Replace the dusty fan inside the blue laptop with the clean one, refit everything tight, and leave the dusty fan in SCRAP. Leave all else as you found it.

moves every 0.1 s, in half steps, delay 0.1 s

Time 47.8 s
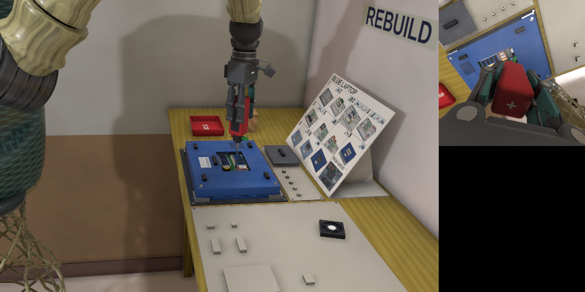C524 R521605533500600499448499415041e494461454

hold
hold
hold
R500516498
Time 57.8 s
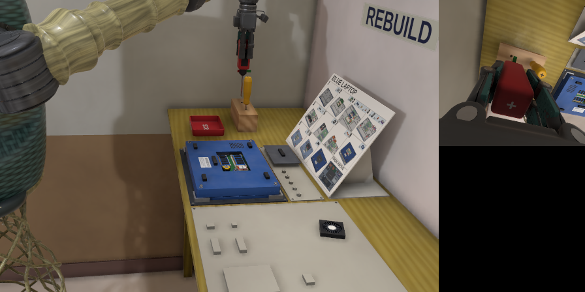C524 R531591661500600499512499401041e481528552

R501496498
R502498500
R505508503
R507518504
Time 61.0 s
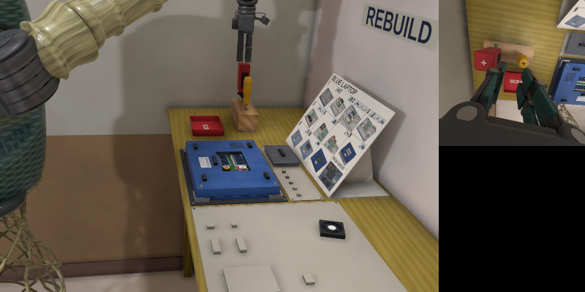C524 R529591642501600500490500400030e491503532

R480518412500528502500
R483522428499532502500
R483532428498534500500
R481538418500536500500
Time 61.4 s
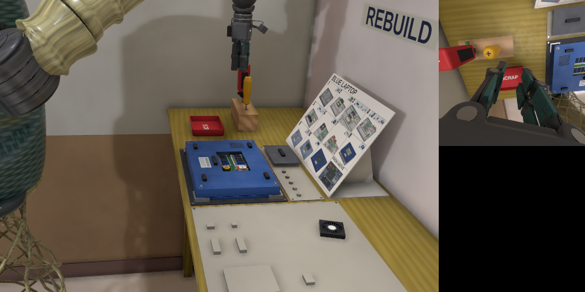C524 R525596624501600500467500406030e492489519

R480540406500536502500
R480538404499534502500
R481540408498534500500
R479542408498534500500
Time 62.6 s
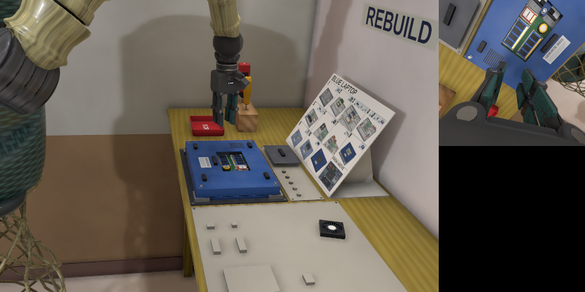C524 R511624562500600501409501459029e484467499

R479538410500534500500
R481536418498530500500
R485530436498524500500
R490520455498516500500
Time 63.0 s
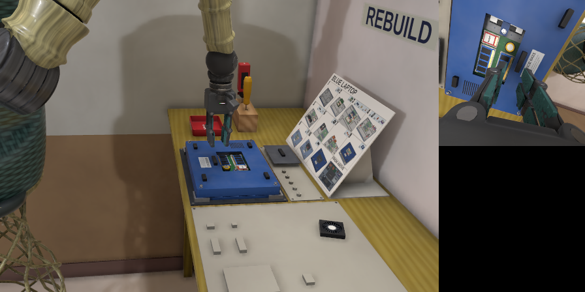C524 R507632544500600501402501481030e482465499

R493510477500508500500
R496502493500504500500
hold
hold
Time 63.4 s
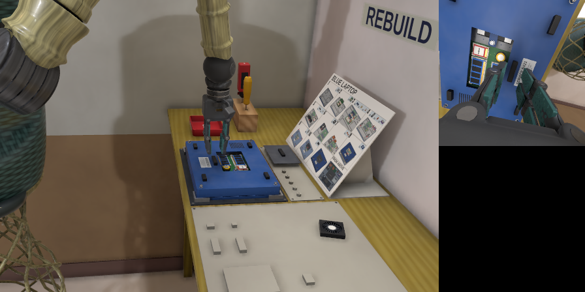C524 R506633541500600501401500486030e482465499

R499514502
R498528500499498502500
R498534500
R499532502
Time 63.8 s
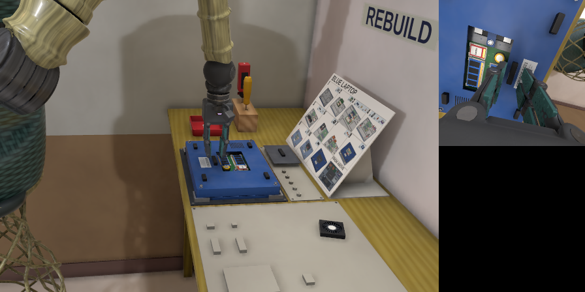C524 R506638541499600500401499485030e484468502

R498526500
R498520500
R500512500
R500504500
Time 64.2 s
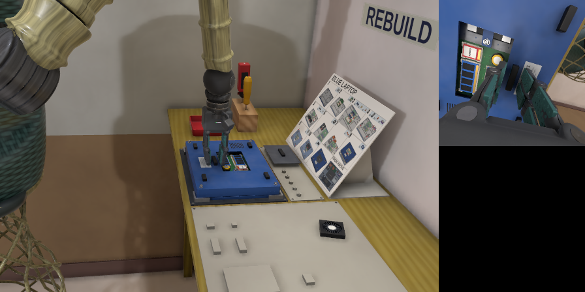C524 R506643541499600500401499485030e486472505

hold
R500502500500500498470
hold
hold
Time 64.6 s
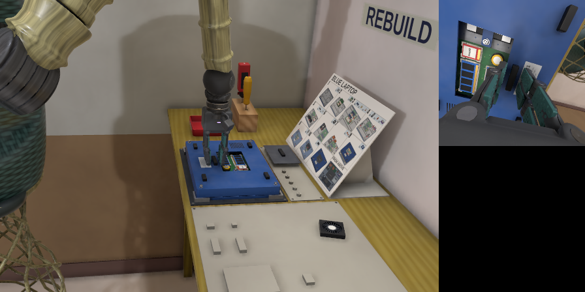C524 R506643541500600500401500485011e485472506

hold
hold
hold
R496496499500500498500
R491490498501500496500
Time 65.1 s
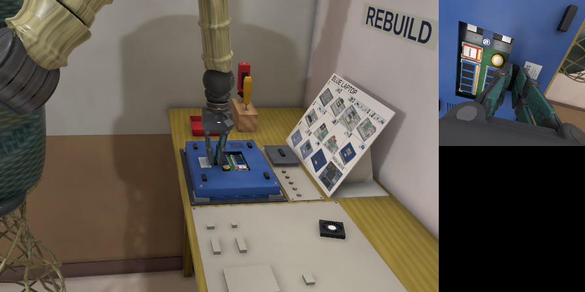C524 R506643541500600500401500485011e485471506

R489484498
R489478498501498496500
hold
R498494500500500498500
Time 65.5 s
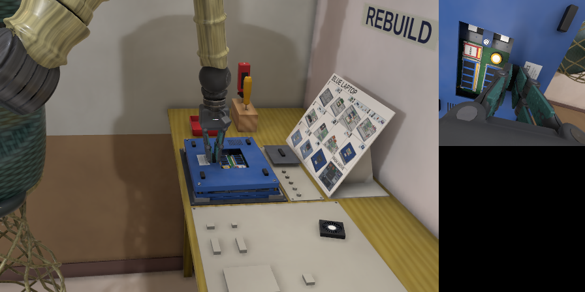C524 R504640541502600500401502484011e481469506

hold
hold
hold
hold
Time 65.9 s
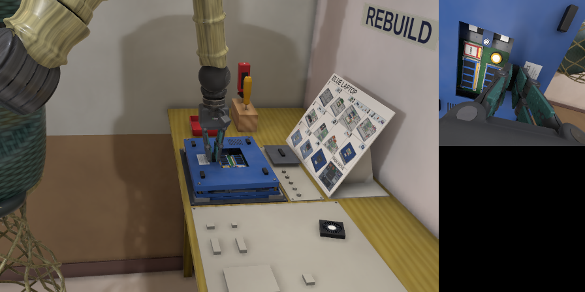C524 R504640541503600500401503484011e481468507

R500478498
R500458492
R505460458500500500500
R508472420
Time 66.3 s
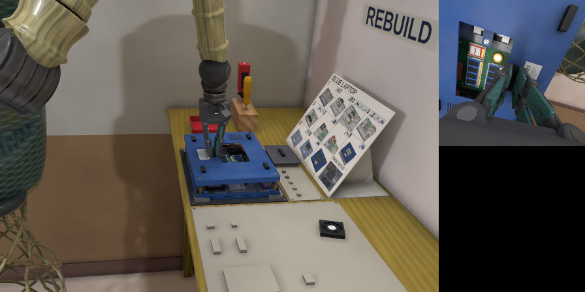C524 R504634537503600500401503484011e479464500

R514482400498500500500
R514490394
R512492394498500500500
R512490394498500500500
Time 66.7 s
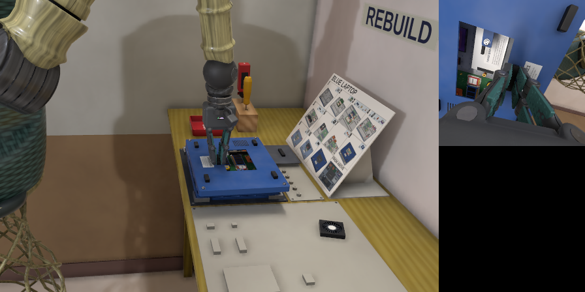C524 R508631514502600500401502484011e483459484

R512492392496500501500
R514492392
R514492392498500500500
R514490392498500500500
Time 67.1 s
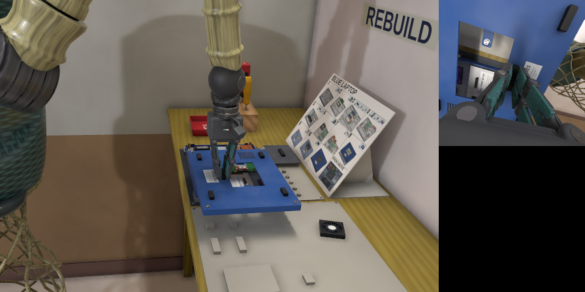C524 R511630490500600499401500484011e486456466

R514490392
R514492392496502501500
R512494392
R513502398496500501500
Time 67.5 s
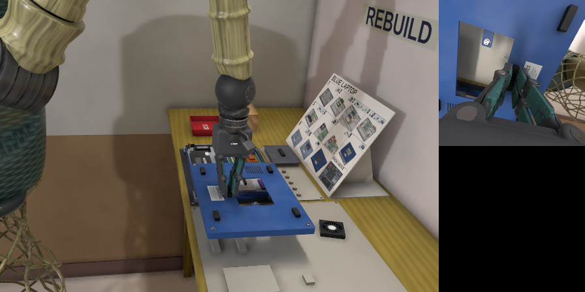C524 R513629466499600499401499484011e487455446

R511536425
R507570461
R505574487
R501556498
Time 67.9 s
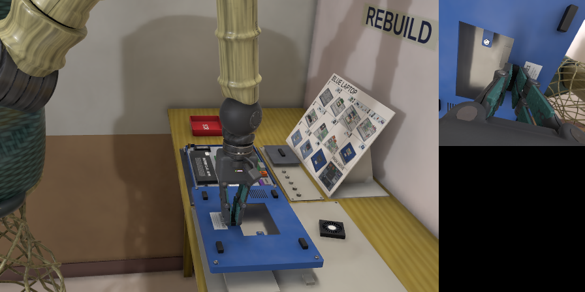C524 R515641455498600497401498484011e497464448

R498534499
R498518499
hold
R499502502
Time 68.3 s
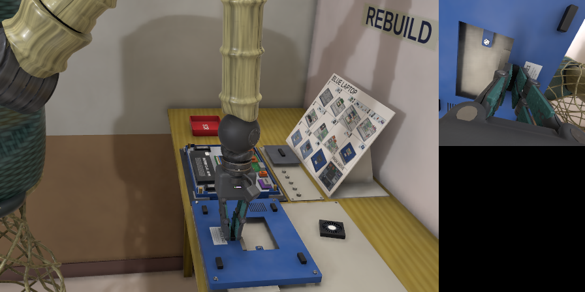C524 R515646455499600497401499484012e502469455

hold
hold
R500500500500500502516
hold
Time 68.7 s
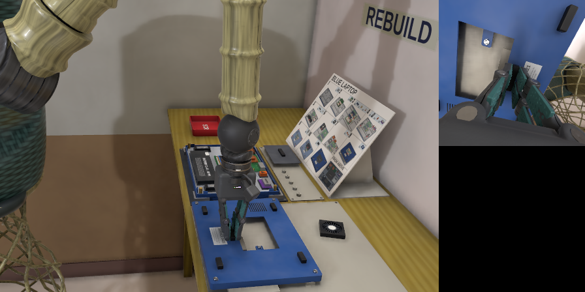C524 R515647455499600497401499484012e502469455

R500498500
hold
R499496502
R499482502
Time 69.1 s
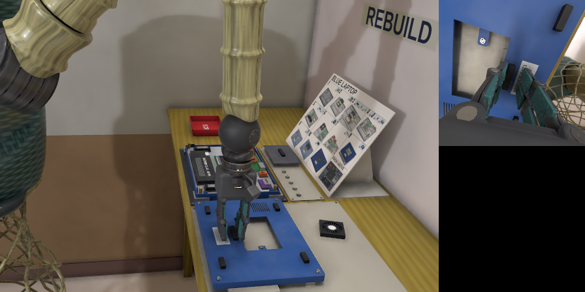C524 R515646455499600497401498484028e502469453

R499466506498500500528
R505468532
R512478561498500499500
R519488582496500499500
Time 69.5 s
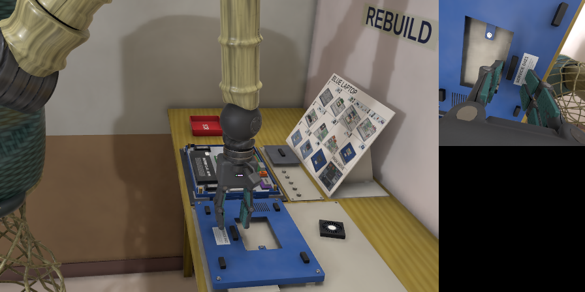C524 R517640462499600496401499484056e497464455

R520492594496500499500
R519492598496500499500
R519492598
R519494600498500499500
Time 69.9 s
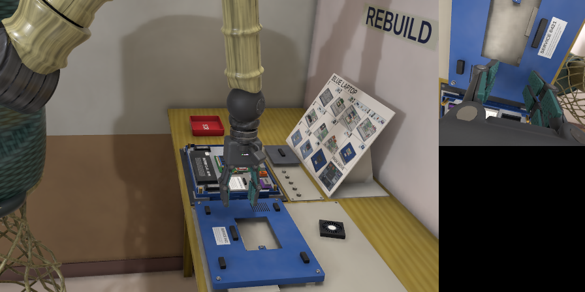C524 R521639483500600492401498484056e495464470

R521494600496500499500
R521494598
R521492598498500499500
R521492598498500499500
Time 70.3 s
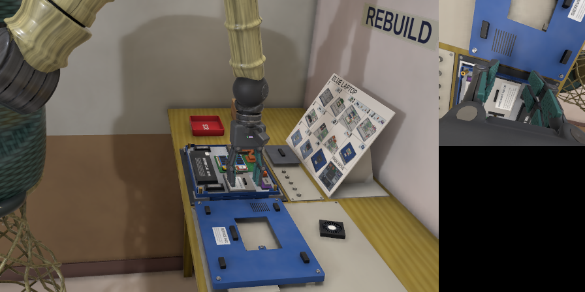C524 R526637506500599489401499484056e493467484

R519494598498500499500
R519494598498500499500
R520492596498500499500
R519494590498500499500
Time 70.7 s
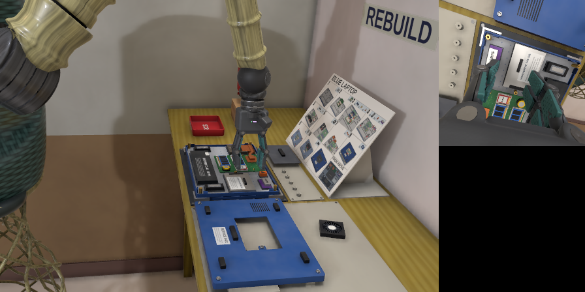C524 R530636527501599486401499485056e491471496

R518494584498500499500
R515496574498500499500
R513496565498500499500
R510496553
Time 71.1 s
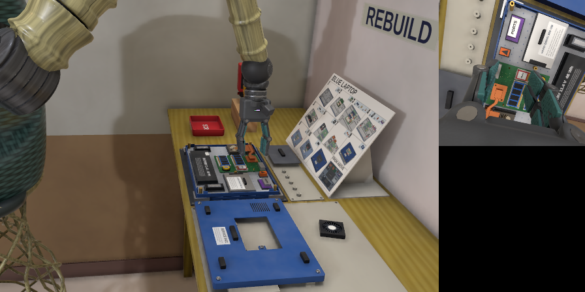C524 R534635544502599483401499485056e490476505

R510496543
R507496531500500498500
R503498522
R501498512500500500500
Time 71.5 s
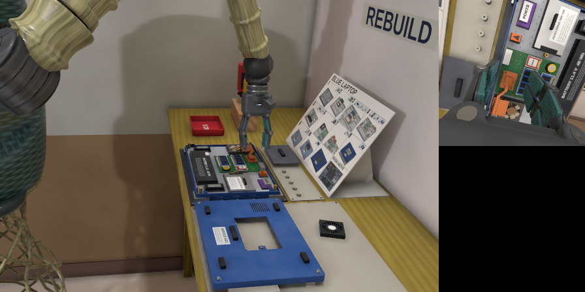C524 R536634552502598483401500485056e489478509

hold
hold
R500500500
hold
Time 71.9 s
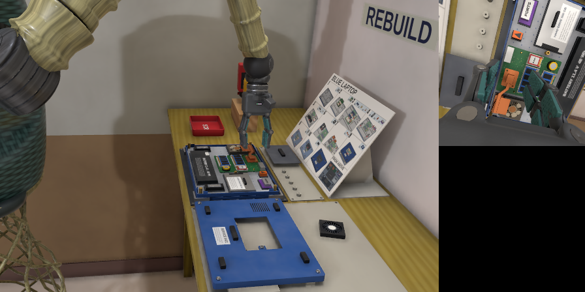C524 R536634552502598483401499485056e490478509

R498508500500500500470
R498522499
R498532499
R498534500
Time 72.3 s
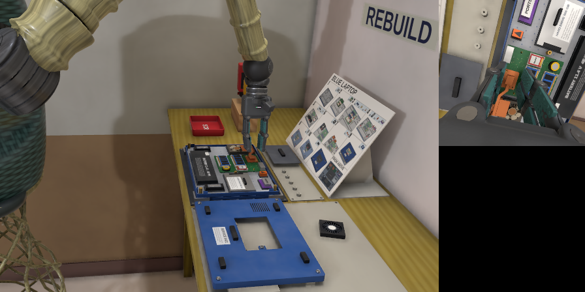C524 R535639552502598483401499485026e491481511

R498530499
R498524499
R498518500
hold
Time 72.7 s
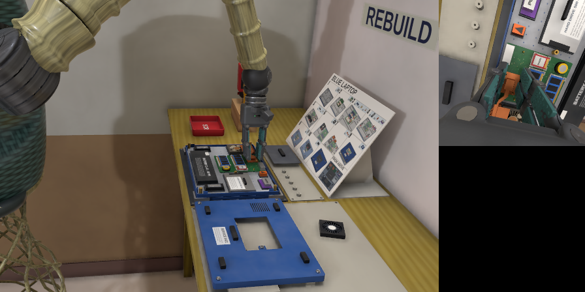C524 R535644552502598483401499485026e492485514

hold
R500498500500500500474
hold
hold
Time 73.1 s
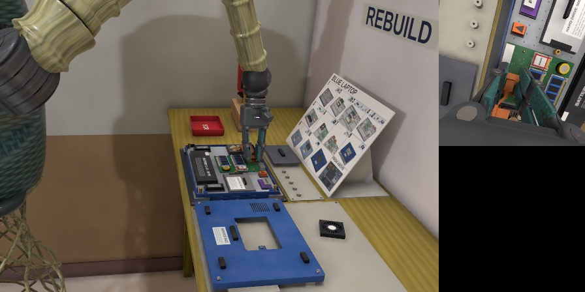C524 R535644552502598483401499485016e492485514

hold
hold
hold
R498488500
R501476498
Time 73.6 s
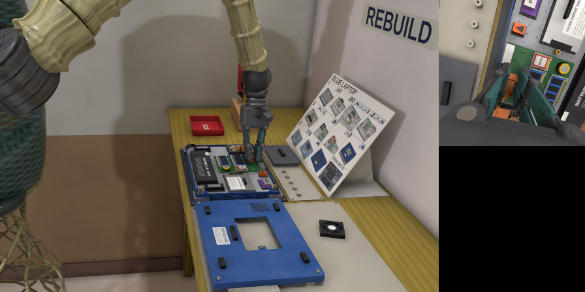C524 R535644552502598482401499485016e492484514

R510466491
R524462480
R549466462
R568476447
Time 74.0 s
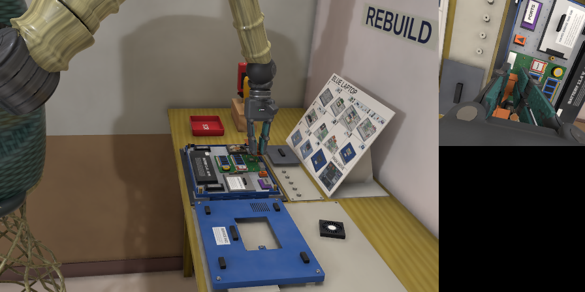C524 R541636547502598482401499485016e493480507

R577488441
R576498439
R575512442e546524452
R571524444
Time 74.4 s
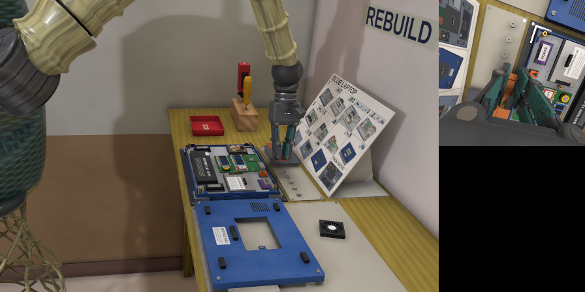C524 R558636534502598483401499485016e503483495

R567532445
R559532453
R537532473
R514532489
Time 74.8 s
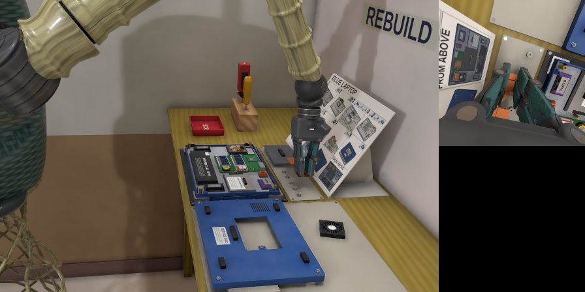C524 R571644524502598482401499485016e512491489

R500526498
R498518500
hold
R498500500
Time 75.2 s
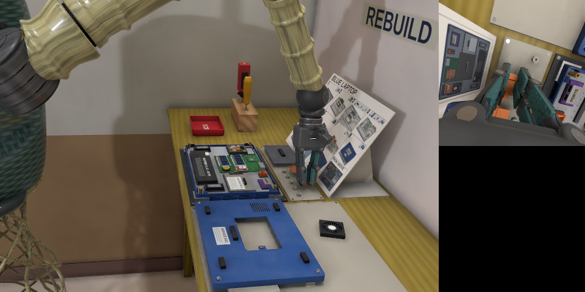C524 R571648524502598483401499485016e513494490

hold
hold
hold
R500500500500500500510
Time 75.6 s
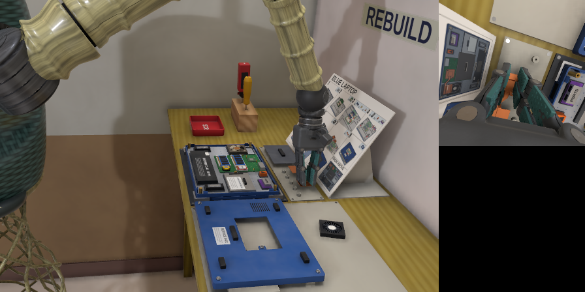C524 R571648524502598483401499485016e513494491

hold
hold
hold
R498496500
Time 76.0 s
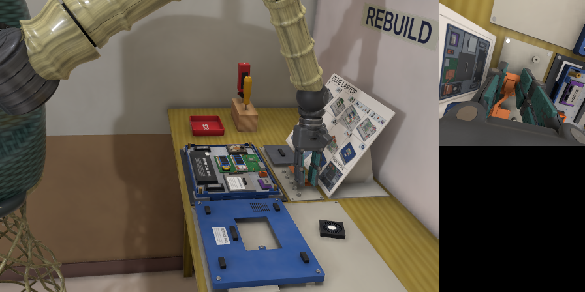C524 R571648524502598483401499485026e513494490

R498480500
R493466506500500500540
R477466524502500501540
R457478545504500501540
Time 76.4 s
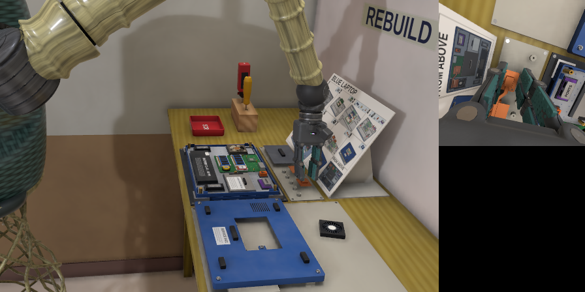C524 R569643526502599484401499485045e511490490

R443486563506500501525
R433488573506500501500
R429490574506500501500
R429492576509500502500
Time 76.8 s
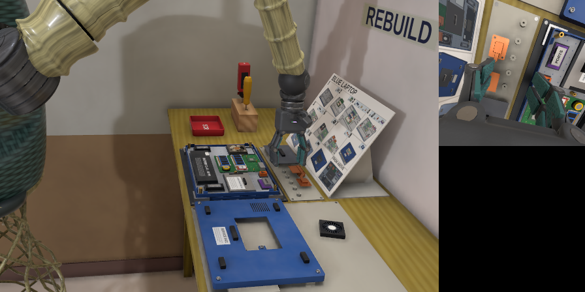C524 R555640541502599488401500485070e504485497

R431492574509500502500
R431492574509500502500
R429492574509500502500
R431490574508500500500
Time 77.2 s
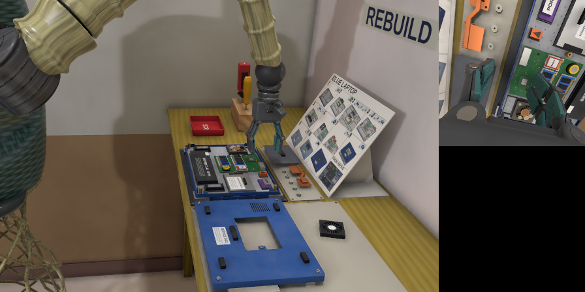C524 R539639558501600494401500485070e497483504

R434492571506500501500
R439494564507500503500
R456494547
R472496531504500501500
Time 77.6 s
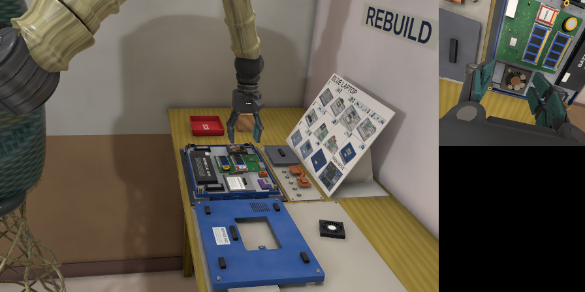C524 R526637571500600498401500485070e491481512

R485498516
hold
hold
hold
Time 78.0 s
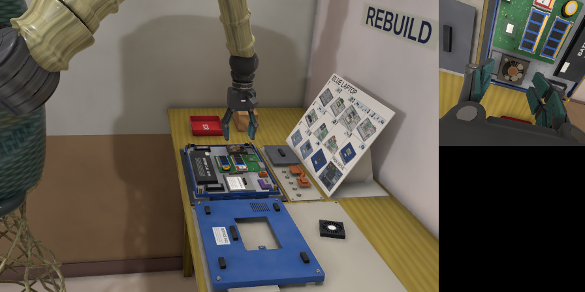C524 R525637573500600500401500485070e490481512

hold
R498514500500500500496
R496530499
R498536499
